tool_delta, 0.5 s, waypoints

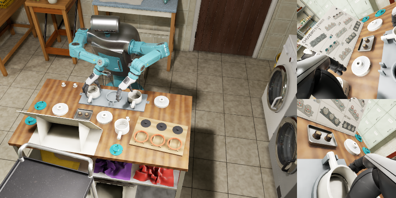R -361 1364 1403, 0 100 0, -87 0 -50, 87, tips 15 -3 125, 21 101 125, 4 98 126. L -126 1266 1266, 0 100 0, 74 0 67, 96, tips 16 12 123, 21 -106 124, 4 -106 125. Base. Camera 1418, 2 72 70, 100 -2 0

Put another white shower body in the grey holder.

R500500500500500500508t500495499i500504499m500504500 L500500499t500500500i500500500m500500500
